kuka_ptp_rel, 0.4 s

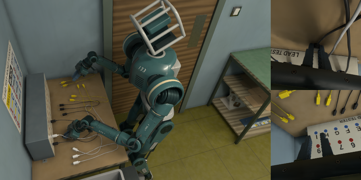R joints -1 17 11 128 20 -88 2, 449 -322 158, 66 -1 -75, 0 100 -1, 22. L joints 27 13 -48 83 7 -55 31, 559 34 16, 64 -22 -73, 32 95 0, 12. Torso joints 461. Base. Camera 482 843 1176, -28 -65 -70, -94 32 8

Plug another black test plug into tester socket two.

R: PTP_REL {A1 -0.07, A2 0.01, A3 0.06, A4 0.07, A5 0.04, A6 0.01, A7 -0.01}
L: PTP_REL {A1 2.51, A2 0.81, A3 0.82, A4 8.16, A5 0.71, A6 -10.34, A7 2.46}
L: GRIP(0.0)
